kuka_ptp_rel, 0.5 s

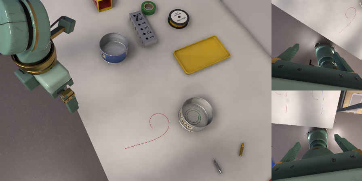R joints 141 26 -89 109 -93 116 -134, 405 -67 270, 0 0 -100, 0 -100 0, 110. L joints 137 56 -95 102 163 -136 100, 487 298 257, 0 0 -100, 0 -100 0, 110. Torso joints 191. Base. Camera 428 33 732, 35 26 -90, 69 -72 6

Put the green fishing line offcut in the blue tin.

R: PTP_REL {A1 0.05, A2 -0.04, A3 0.00, A4 -0.01, A5 -0.01, A6 0.03, A7 0.01}
L: PTP_REL {A1 0.01, A2 0.22, A3 0.03, A4 0.14, A5 -0.02, A6 -0.02, A7 -0.06}
SET_base({forward 32.5, left -8.0, turn_left -5.63})
